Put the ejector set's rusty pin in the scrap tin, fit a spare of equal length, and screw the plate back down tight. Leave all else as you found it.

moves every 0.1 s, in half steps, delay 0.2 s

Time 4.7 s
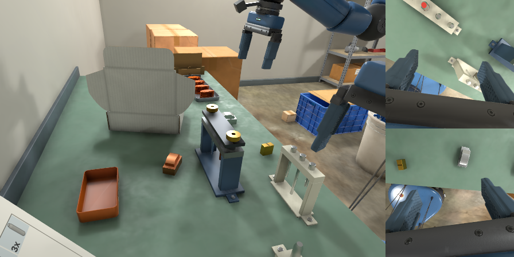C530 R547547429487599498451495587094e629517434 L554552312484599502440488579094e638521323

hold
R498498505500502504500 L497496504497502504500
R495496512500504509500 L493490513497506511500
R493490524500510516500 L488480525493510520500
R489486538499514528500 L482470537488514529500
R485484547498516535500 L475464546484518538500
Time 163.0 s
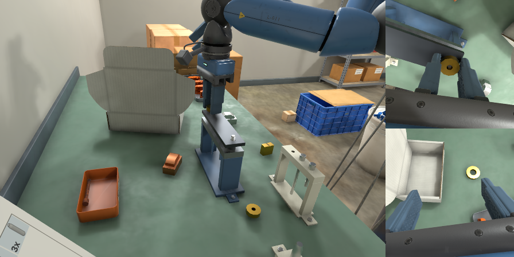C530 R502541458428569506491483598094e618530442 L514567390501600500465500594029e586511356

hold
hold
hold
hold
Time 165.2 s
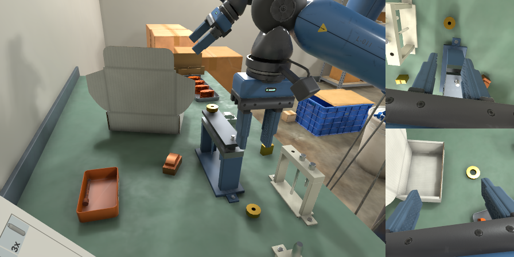C530 R502541458428569506491483598094e618530442 L531568343500600501406500467039e609527334

L507588483498424501500
L506580485498434501500
L506556490500456500500
L503532494500478500500
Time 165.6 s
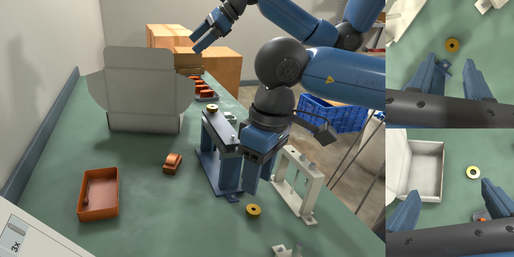C530 R502541458428569506491483598094e618530442 L532587338500600500441500419044e612528333

L501512497
L500502500501498502500
hold
hold
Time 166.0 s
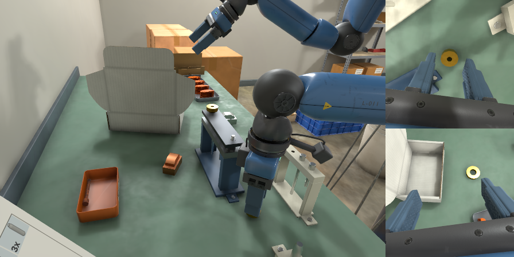C530 R502541458428569506491483598094e618530442 L533594337500600500455500411044e613528332

L500506500500502500500
L500514500500504500497
L500522500500506500500
L500526500
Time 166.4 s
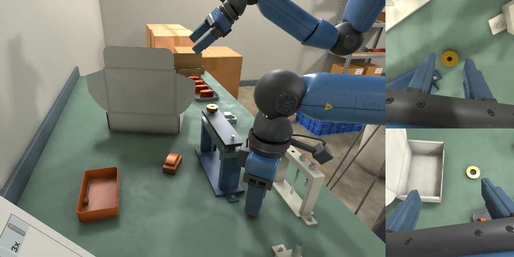C530 R502541458428569506491483598094e618530442 L533595337500600500454500411044e612528332

L500522500500502500500
L500516500
hold
hold
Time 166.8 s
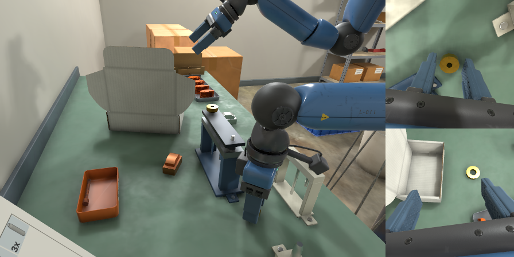C530 R502541458428569506491483598094e618530442 L533600337500600500452500412041e612528332

L500500500500500500481
hold
hold
hold
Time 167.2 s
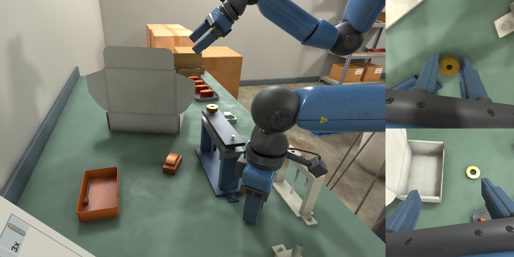C530 R502541458428569506491483598094e618530442 L533601337500600500452500412028e611528332

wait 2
L501492502500498500500
L501482502500492500500
L499470503500472500500
L497460506500450500500
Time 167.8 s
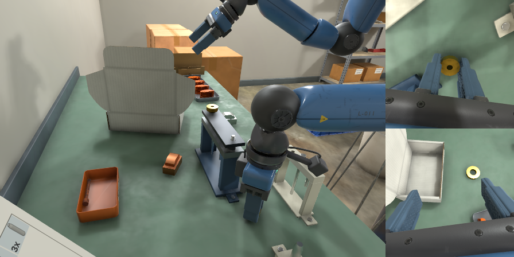C530 R502541458428569506491483598094e618530442 L533599337500600500454500411028e612528332

L496456509500430500500
L497458511500414500500
L495460512500406500500
L495460512500406500500
